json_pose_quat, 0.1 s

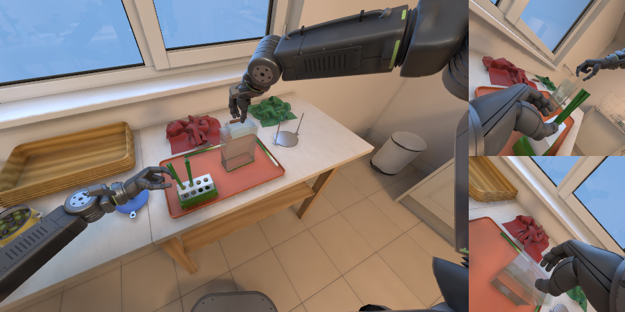R 576 -38 231, -3 -4 -100, 89 46 -4, 21, tips 13 23 105, 20 56 105, 6 56 106, -8 34 56, -18 33 50. L 432 173 117, -10 -98 -16, -99 10 -1, 19, tips 13 -24 104, 20 -55 106, 5 -55 105, -8 -34 48, -19 -35 43. Base. Head -3 47. Camera 133 -3 533, 68 -3 -73, -5 -100 0
{"right": {"position": [0.576, -0.038, 0.231], "rotation": [0.002, -0.521, -0.853, 0.022], "gripper": 0.021, "thumb": [0.013, 0.023, 0.105], "index": [0.020, 0.056, 0.105], "middle": [0.006, 0.056, 0.106], "ring": [-0.008, 0.034, 0.056], "little": [-0.018, 0.033, 0.050]}, "left": {"position": [0.432, 0.173, 0.117], "rotation": [0.479, 0.506, -0.567, 0.440], "gripper": 0.019, "thumb": [0.013, -0.024, 0.104], "index": [0.020, -0.055, 0.106], "middle": [0.005, -0.055, 0.105], "ring": [-0.008, -0.034, 0.048], "little": [-0.019, -0.035, 0.043]}, "base": [0.000, 0.000, 0.000], "head": [-0.046, 0.819]}

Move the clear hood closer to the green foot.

{"right": {"position": [0.586, -0.035, 0.210], "rotation": [-0.001, -0.532, -0.847, 0.001], "ring": [-0.008, 0.034, 0.055], "little": [-0.018, 0.034, 0.049]}, "left": {"position": [0.431, 0.188, 0.128], "rotation": [0.393, 0.522, -0.664, 0.364], "gripper": 0.021, "thumb": [0.013, -0.023, 0.104], "index": [0.020, -0.057, 0.106], "middle": [0.005, -0.056, 0.105], "ring": [-0.008, -0.034, 0.052], "little": [-0.018, -0.032, 0.047]}}
